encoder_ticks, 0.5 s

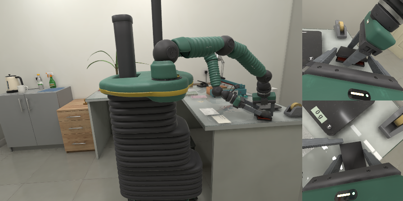R joints -26 80 -10 50 34 34 113, 656 78 780, 24 27 -93, 91 -41 11, 74. L joints 22 81 25 105 152 55 -27, 623 82 806, 83 -38 -41, -41 -91 0, 109. Torso joints 678. Base. Camera 31 -941 1174, -6 96 -26, 100 4 -6
1757,2963,1929,2619,2439,2436,3329,74,2303,2969,2338,3237,3777,2672,1744,109,678,0,0,2048

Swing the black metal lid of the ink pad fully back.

1755,2955,1931,2642,2440,2418,3325,64,2312,2977,2342,3244,3749,2711,1745,99,677,0,0,2048
